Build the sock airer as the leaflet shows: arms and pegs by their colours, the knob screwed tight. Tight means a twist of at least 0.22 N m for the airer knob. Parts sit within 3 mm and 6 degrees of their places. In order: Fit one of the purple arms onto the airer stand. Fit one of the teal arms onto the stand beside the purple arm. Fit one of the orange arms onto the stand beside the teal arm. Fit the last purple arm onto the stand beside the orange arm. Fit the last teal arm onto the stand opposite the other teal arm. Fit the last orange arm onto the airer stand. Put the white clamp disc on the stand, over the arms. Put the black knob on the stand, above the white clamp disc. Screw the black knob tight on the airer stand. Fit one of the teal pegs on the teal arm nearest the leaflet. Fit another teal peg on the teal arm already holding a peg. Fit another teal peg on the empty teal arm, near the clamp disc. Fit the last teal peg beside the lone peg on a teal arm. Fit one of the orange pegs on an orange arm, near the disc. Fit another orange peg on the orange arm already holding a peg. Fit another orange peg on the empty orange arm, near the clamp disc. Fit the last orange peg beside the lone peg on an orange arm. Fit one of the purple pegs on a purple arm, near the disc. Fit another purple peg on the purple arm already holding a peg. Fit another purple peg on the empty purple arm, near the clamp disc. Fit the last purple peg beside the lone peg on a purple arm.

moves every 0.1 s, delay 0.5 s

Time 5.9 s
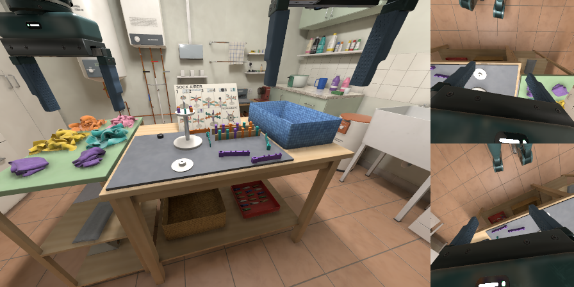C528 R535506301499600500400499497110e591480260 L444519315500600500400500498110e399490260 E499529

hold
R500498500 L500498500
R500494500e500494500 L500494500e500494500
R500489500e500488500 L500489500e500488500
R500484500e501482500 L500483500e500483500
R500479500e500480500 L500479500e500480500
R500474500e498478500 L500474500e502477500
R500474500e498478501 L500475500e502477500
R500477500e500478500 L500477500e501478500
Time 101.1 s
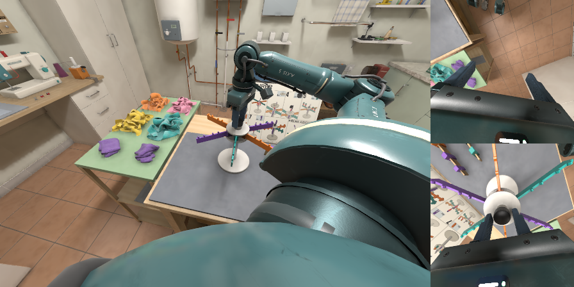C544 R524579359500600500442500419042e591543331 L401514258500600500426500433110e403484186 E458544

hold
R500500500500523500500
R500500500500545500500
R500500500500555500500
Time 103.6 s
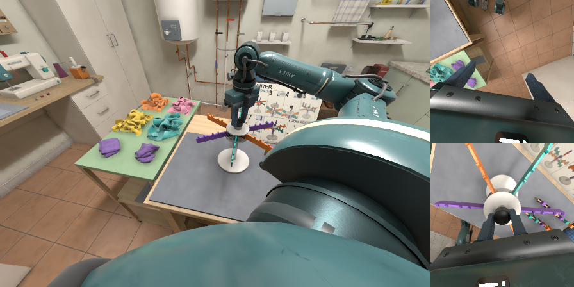C544 R524579359500600500591500540033e591542331 L401514258500600500426499433110e403484186 E458544

R500500500500555499500
R500500500500556500500
R500500500500555500500
R500500500500552500500
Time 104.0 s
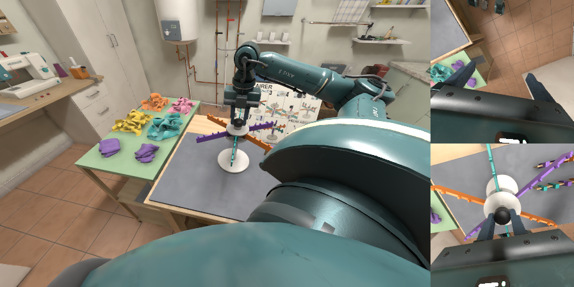C544 R524580359500600500588500452033e591542331 L401514258500600500426500433110e403484186 E458544

R500500500500533500500
hold
hold
hold
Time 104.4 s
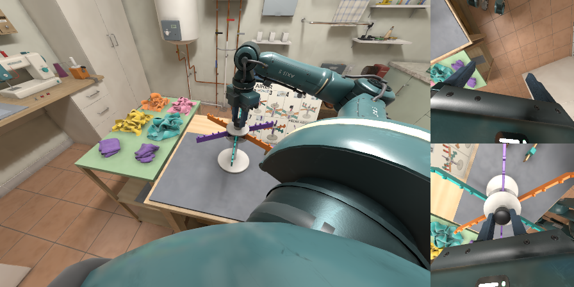C544 R524580359500600500526500403033e591543331 L401514258500600500426500433110e403484186 E458544

R500500500500500500510
R500500500500500500509
hold
hold
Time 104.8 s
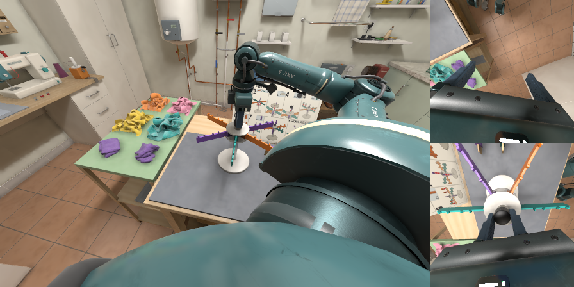C544 R524580359500600500497500400033e591543331 L401514258500600500426500433110e403484186 E458544

R500500500500489500500
R500500500500468500500
R500500500500453500500
R500500500500448500500
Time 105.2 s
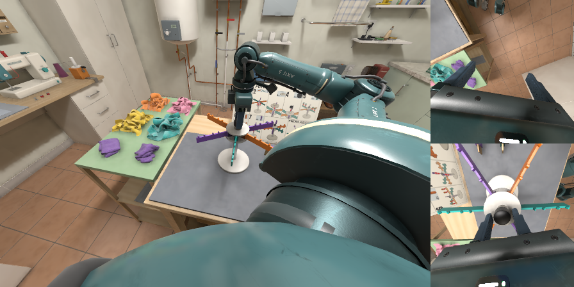C544 R524580359500600500497500400042e591543331 L401514258500600500426500433110e403484186 E458544

R500500500500448500500
R500500500500447499500
R500500500500447499500e500498501
R500500500500447500500
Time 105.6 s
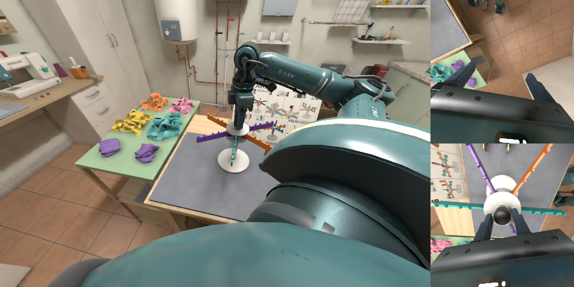C544 R524580359500600500527500404042e591543331 L401514258500600500426500433110e403484186 E458544

R500500500500447500500
R500501500500448500500
R500500500500447500500
R500500500499447500500
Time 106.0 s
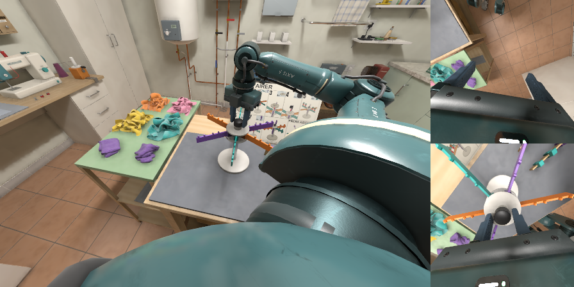C544 R524580359501600500586500450042e590543331 L401514258500600500426499433110e403484186 E458544

R500500500499448500500
R500500500500447500500
R500500500500447500500
R500500500500448500500
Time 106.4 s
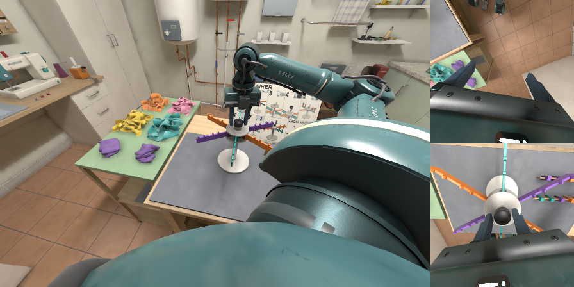C544 R524580359500600501594500534042e591543331 L401515258500600500426499433110e403484186 E458544

R500500500500447500500
R500500500500447500500
R500500500500459500500
R500500500500480500500
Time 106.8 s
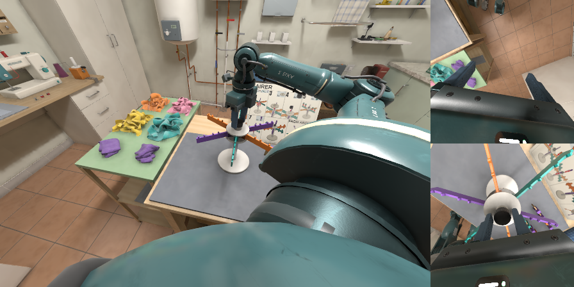C544 R524580359500600500552500585042e591543331 L401515258500600500426500433110e403484186 E458544

R500500500500494500500
hold
R500500500500500500460
R500500500500501500460
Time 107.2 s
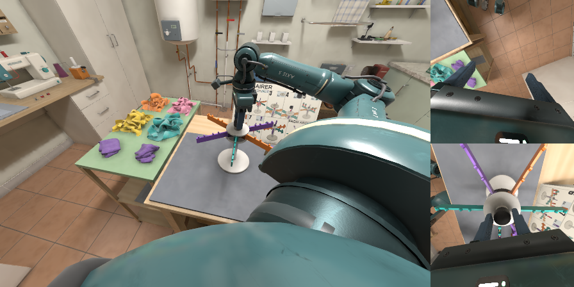C544 R524580359500600501474500597042e591543331 L401515258500600500426500433110e403484186 E458544

R500500500500501500463
hold
hold
hold
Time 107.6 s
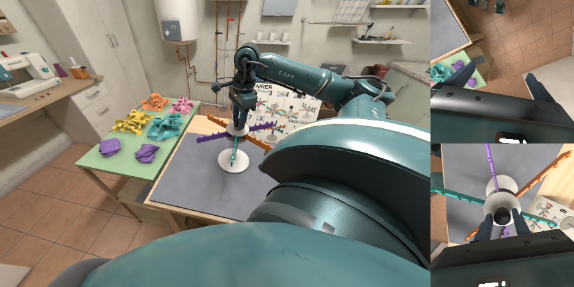C544 R524580359500600501469499595041e591543331 L401515258500600500426500433110e403484186 E458544

R500500500500519500500
R500500500500538500500
R500501500500547500500
R500501500500546500500
R500501500500546500500
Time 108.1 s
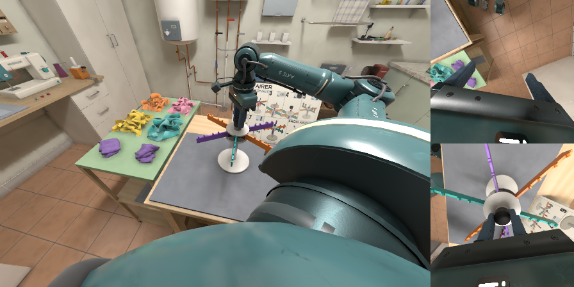C544 R524580359500600501469500595032e591543331 L401515258500600500426500433110e403484186 E458544

R500501500500547500500
R500501500500547500500
R500501500500547500500
R500501500501546500500
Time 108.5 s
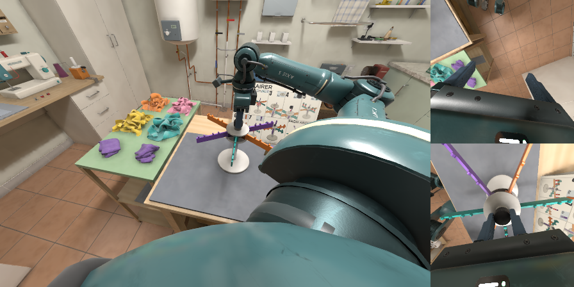C544 R524580359500600500530500596032e591543331 L401515258500600500426500433110e403484186 E458544

R500501500501545500500
R500501500500540500500
R500501500500533500500
R500501500500529500500
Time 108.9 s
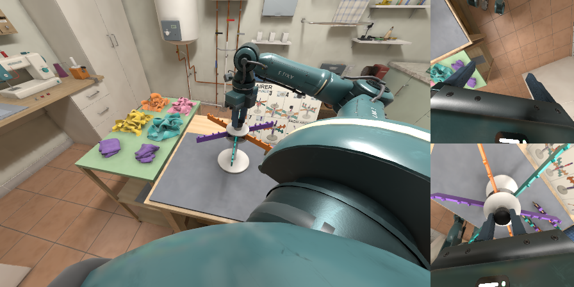C544 R524580359500600500584500555032e591543331 L401515258500600500426500433110e403484186 E458544

R500501500500527500500
R499501500500517500500
R499501500500507500500
hold
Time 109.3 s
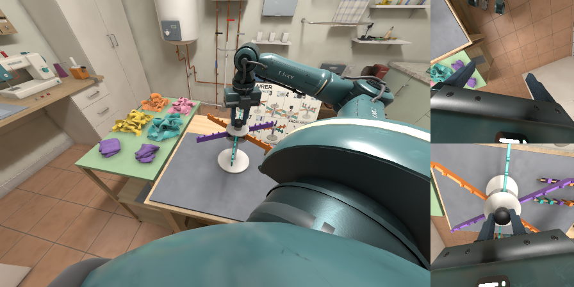C544 R524580359500600500600500501032e591543331 L401515258500600500426500433110e403484186 E458544

hold
R500501500500505500500
R500501500500508500500
R500501500500506500500
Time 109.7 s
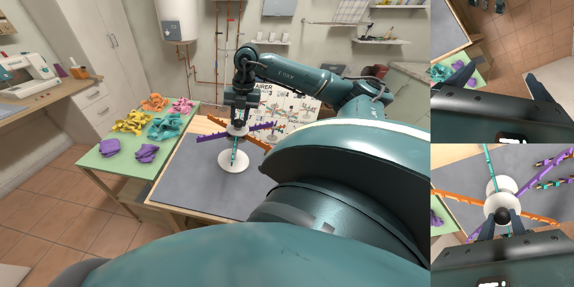C544 R524580359500600500597500476032e591543331 L401515258500600500426499433110e403484186 E458544

hold
hold
R500501500500501500512
hold
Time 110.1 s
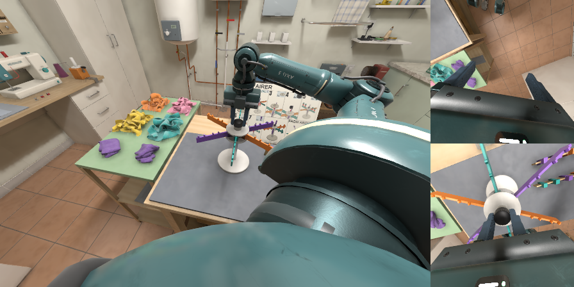C544 R524580359500600500595500470032e591543331 L401515258500600500426500433110e403484186 E458544

hold
hold
hold
hold
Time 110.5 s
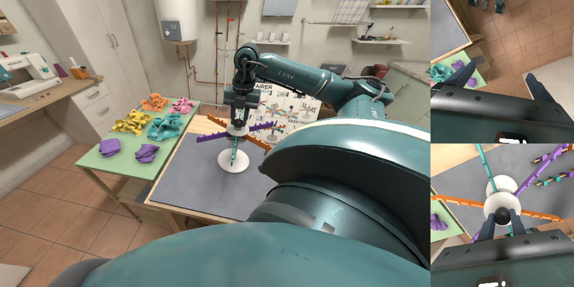C544 R524580359500600500595500468036e591543331 L401515258500600500426500433110e403484186 E458544

R500487500
R503475500500502500495
R518473496500514500500
R535481492500529500496
R545502489500541500500e539461457
R548523488500547500497e537457448
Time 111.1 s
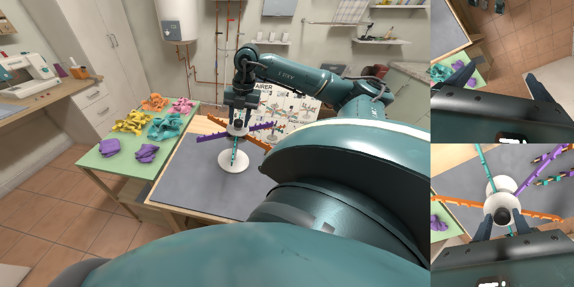C544 R524580359500600500595500468044e590543331 L401515258500600500426500433110e403484186 E458544

R546537489500548500500e528463450
R544542489500549500497
R543544490500549500500
R540545491500545500500
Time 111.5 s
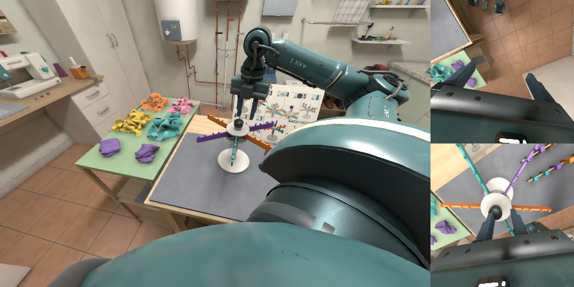C544 R534571357500600500581500442035e600533321 L401515258500600500426500433110e403484186 E458544

R529551493500533500500
R516555496500519500500
R506551498500508500500e496512517
R502543499e496515517
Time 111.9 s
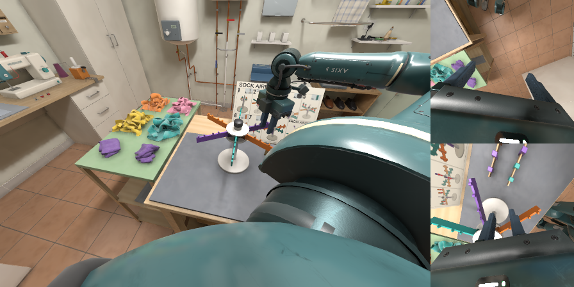C544 R553587352500600500523500403029e609519302 L401514258500600500426500433110e403484186 E458544

R500525500
R499511499
R500502500
R500501500
